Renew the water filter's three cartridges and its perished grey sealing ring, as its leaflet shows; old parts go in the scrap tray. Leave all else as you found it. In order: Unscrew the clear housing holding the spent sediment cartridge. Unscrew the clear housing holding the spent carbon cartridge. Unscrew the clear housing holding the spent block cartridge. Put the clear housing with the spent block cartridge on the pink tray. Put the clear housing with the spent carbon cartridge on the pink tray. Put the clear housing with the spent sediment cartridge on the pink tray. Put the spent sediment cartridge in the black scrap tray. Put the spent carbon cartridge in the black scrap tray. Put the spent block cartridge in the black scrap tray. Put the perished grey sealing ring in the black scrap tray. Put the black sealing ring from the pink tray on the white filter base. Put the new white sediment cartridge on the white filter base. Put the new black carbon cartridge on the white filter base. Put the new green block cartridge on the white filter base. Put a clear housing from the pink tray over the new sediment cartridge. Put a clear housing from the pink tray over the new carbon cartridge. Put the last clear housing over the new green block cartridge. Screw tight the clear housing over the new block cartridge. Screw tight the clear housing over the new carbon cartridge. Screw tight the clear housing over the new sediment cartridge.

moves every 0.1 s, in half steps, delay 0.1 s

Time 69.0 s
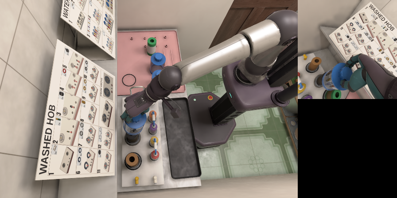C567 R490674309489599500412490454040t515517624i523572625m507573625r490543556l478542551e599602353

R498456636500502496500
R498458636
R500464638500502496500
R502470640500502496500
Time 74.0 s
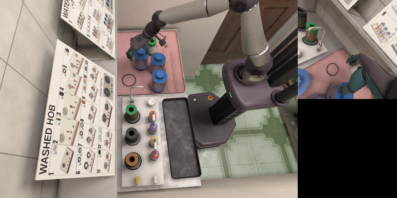C567 R491713403500600500408500461080t515499625i524594625m507595626r490541563l478540557e583610393

R495464370
R497464372r500499501
R497468372500498500500r500499501
R499474370
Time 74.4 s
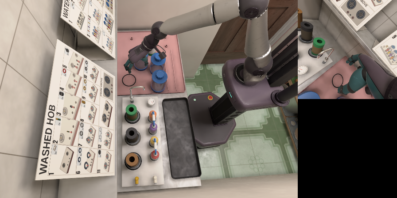C567 R490706377500600500408500460080t515499625i524594625m507595626r490541565l479539559e587605379

R501482368
R503492368500496500500e505498432
R505502368
R505510370500496500500
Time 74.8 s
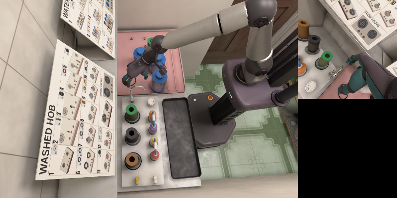C567 R490704358500600500409500459080t515499625i524594625m507595626r490540566l479539559e588604371

R505518370500496500500
R505524370500494500500
R503530372500494500500
R501532372498494500500
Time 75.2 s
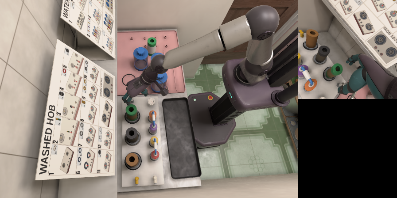C567 R490707332500600500410500456080t515499625i524594625m507595626r490540566l479539559e586607357

R499534374500494500500
R497534374500494502500
R495530374500494502500
R493528372498494502500
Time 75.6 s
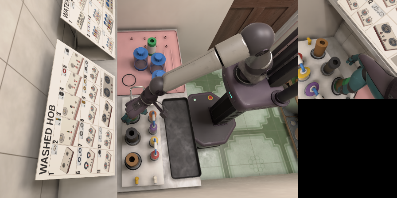C567 R490712313500600501411501453080t515499625i524594625m507595626r490540566l479539559e584612347

R491524372498492500500
R491522372500492500500e491560418
R489522373500492500500e491568418
R489524379500492502500
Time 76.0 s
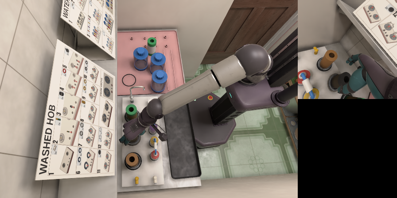C567 R488717291500600500414500450080t515499625i524594625m507595626r490540566l479539559e582621334

R488526397498492502500
R491524422
R494516454
R499506480500498500500
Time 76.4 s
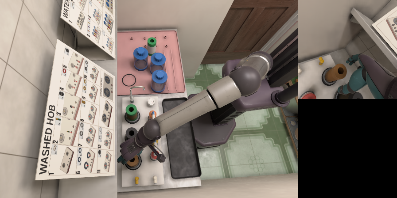C567 R486722270500600500416500446080t515499625i524594625m507595626r490540566l479539559e580633322

hold
hold
hold
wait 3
R500498506
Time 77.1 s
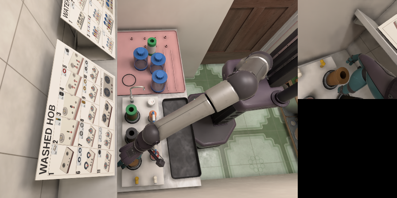C567 R485723269500600500416500445080t515499625i524594625m507595626r490540566l479539559e579634322

hold
hold
hold
hold
R502514502t500504500i500495500m500495500
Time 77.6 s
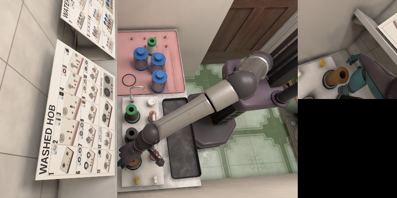C567 R485723269500600500416500445080t515499625i524594625m507595626r490540566l479539559e579634322

R502530502
R502544502i500495500
R502544502498500502500t500503500i500495500m500495500
R502534502t500503500i500495500m500495500
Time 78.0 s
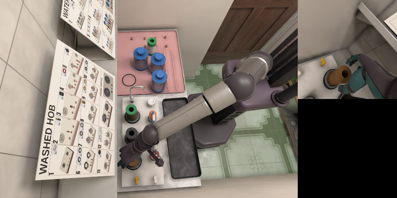C567 R485729269500600500416500445070t515503625i524588625m507589626r490540566l479539559e577637322

R504526504t500503500i500495500m500495500
R502514502t500503500i500495500m500495500
R502506502t500503500i500495500m500495500
Rt500503500i500495500m500495500
